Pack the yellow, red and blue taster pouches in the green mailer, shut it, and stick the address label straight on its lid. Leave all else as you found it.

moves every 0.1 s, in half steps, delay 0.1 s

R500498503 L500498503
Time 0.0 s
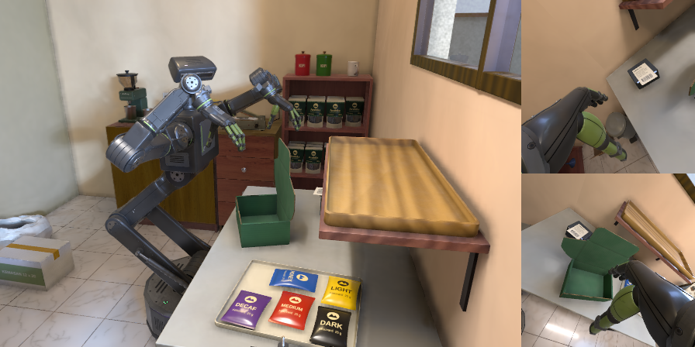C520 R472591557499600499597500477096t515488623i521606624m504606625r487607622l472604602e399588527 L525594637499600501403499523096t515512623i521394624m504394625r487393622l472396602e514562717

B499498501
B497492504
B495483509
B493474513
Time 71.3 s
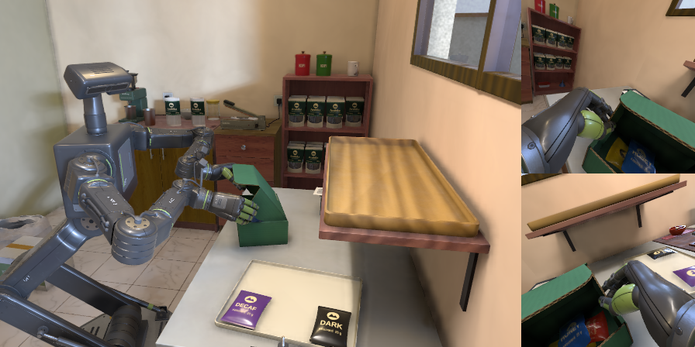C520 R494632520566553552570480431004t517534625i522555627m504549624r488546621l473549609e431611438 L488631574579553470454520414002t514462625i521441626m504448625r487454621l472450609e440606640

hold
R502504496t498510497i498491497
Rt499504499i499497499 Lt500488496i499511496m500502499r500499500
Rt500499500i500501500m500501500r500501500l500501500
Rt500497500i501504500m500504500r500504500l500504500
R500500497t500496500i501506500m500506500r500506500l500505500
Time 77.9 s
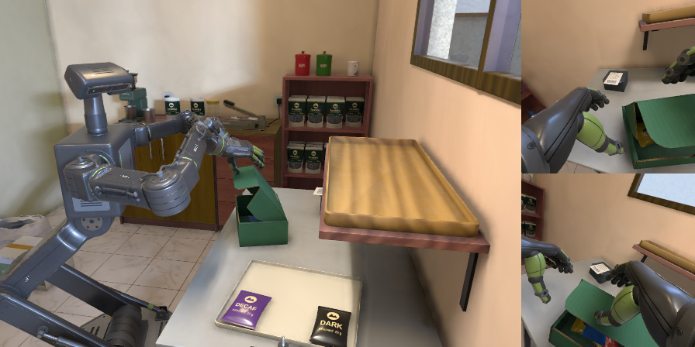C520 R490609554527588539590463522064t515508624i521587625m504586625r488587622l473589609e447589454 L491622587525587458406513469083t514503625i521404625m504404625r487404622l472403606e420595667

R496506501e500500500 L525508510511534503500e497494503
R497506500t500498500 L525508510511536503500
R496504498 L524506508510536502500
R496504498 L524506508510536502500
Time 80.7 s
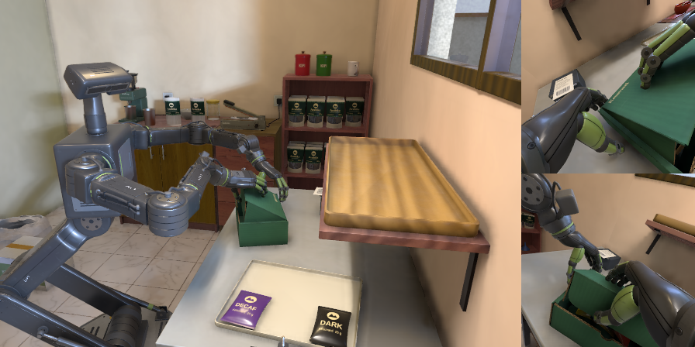C520 R492634555526589538591464522065t515506625i521585625m504588625r488587621l473583609e447603454 L509647578493595470408505538083t514503625i521404625m504404625r487404622l472403606e433603652

hold
L500498497
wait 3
R497508500497502508500t501503500i500499500m500498500r500499500
R496508501491504514500t500499500i500501500m500499500r500499500
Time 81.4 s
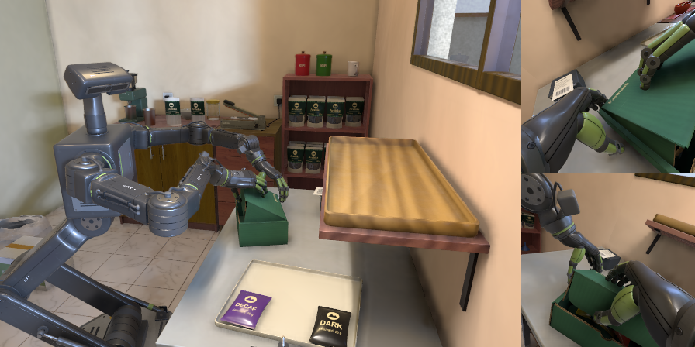C520 R492634555526589538591464522065t515506625i521585625m504588625r488587621l473583609e447603454 L509647578493595470408505538083t514503625i521404625m504404625r487404622l472403606e433603652

R490508504486506521500m500501500r500501500l500501500 L499492501
R486508505483506526500 L500486503
R484508506482506528500 L501474507e503480500
R487508507480506529500t500501500i500499500m500499501r499499501l500504500 L501462513t501495500i500507500m500506500r500506500l501504501e497478506
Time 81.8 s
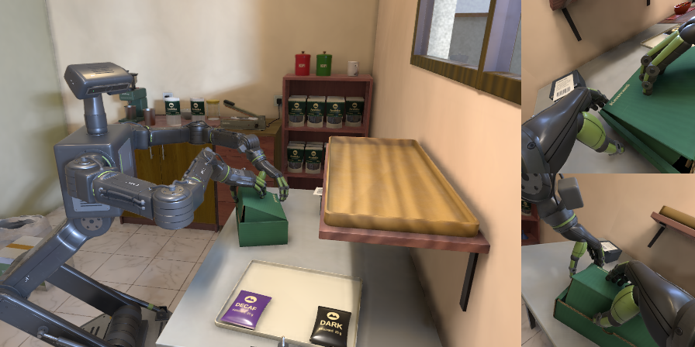C520 R490635555517594530595476521071t515503625i521586625m504591624r488590621l473584609e449599458 L509646578493595470408505538083t514503625i521404625m504404625r487404622l472403606e433603652

R488510508480506529500t500501500i500503500m500497501l500505500 L500450524t501489500i500513500m500512500r500512500l501509503e495476510
R491510508480506529500m500495501l500506499e518478543 L504442531500500497500i500513500m500512500r500512500e493480510
R493516507482506528500m500494501r500498500 L526452531499500490500t500490500i500513500m500512500r500512500l500516501e498490504
R497512506485504522500m500493501 L550460525497500481500t500490500i500512500m500512500r500512500
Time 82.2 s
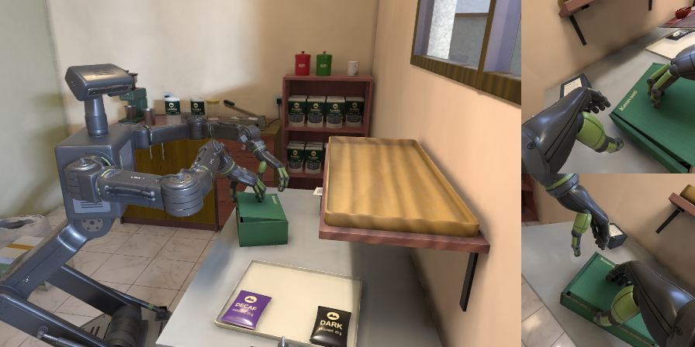C520 R488638555499599516598498518071t515505625i521588625m504593625r487589622l473589609e453594466 L510637583493595470408506538063t515494625i521416625m504415625r487414622l473411609e432598654

R496520501489502515500l500499500 L561480520499500479500t500490500i500512500m500512500r500512500l500510500
R499510499m500495500 L564480517500500476500t500491500i500505500m500511500r500511500l500505500
R497510497 L556488514498498474500t500490500i500505500m500505500r500505500l500505500
R496508498l500499501 L548496510500496473500t500499500i500502500m500501500r500503500l500505500
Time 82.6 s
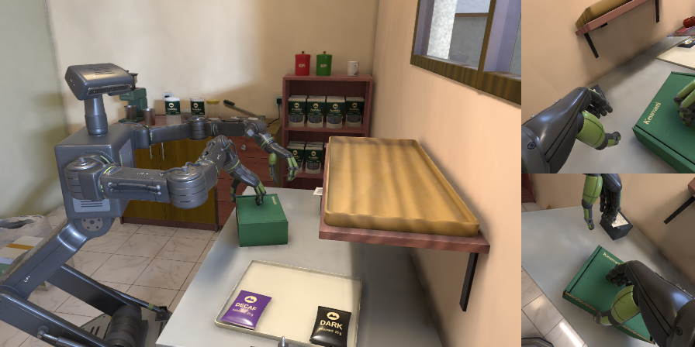C520 R488639556490599509598509516069t515505625i521589625m505588625r487589622l473590609e455593471 L523631587508595468410520538038t515482625i521429625m504429626r487429622l473425609e434598652

R494494497m499497501 L541500509501494475500t500495499i500506499m500503499
R493478498t500505500i500494500m499492501r500494500l500495501 L535506509501492475500t500498500i500501500m500501500
R497470500t500511500i500488500m500488500r500488500l500489500 L531508507501490475500t500493499i500501500m500502500r500501500
R502470496501498501500i500488500m500487500r500488500l500490500 L525510507502488476500t500497500
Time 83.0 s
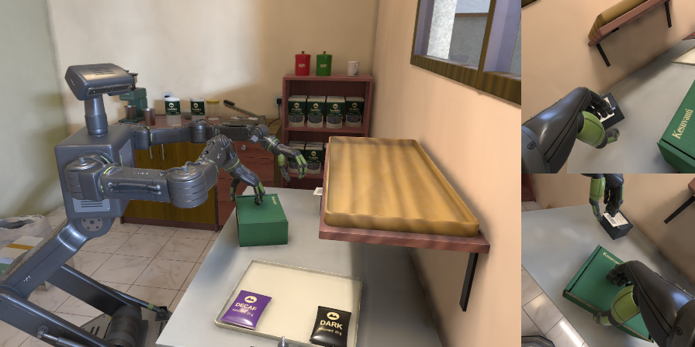C520 R488638556489599508598510516065t515506625i521587625m504584626r487587622l473588610e455592471 L534631590526591469414537535029t515477624i521434625m504432625r487432622l473430609e435602650

R512472478503488503500t500510500i500488500m500487500r500488500l500491499 L522512507502488476500t500497500i500501500m500501500
R524472456504480502500t500510500i500488500m500487500r500488500l500490500e483496455 L522514504502490476500t499500500i500499500
R534482442506474503500t500510500i500488500m500489500r500487500l500489500e477502442 L521514502502490476500i500499500
R537492436506470503500t500511500i500489500m500494500r500493500l500489500e474508442 L521512502502490476500t500501500
